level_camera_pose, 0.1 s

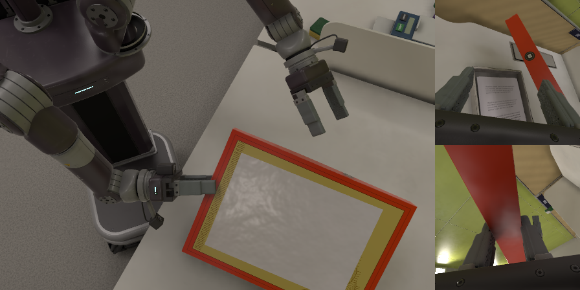R -62 772 302, 100 -8 -4, 9 83 55, 38. L 188 729 422, 41 49 -77, -64 -45 -62, 94. Camera 1027, -6 89 45, 100 6 0
R485693326600492496509583555038 L547682355541549423436455438094

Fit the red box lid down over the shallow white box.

R484699328600498497503591542028 L549686361542554427430469436094
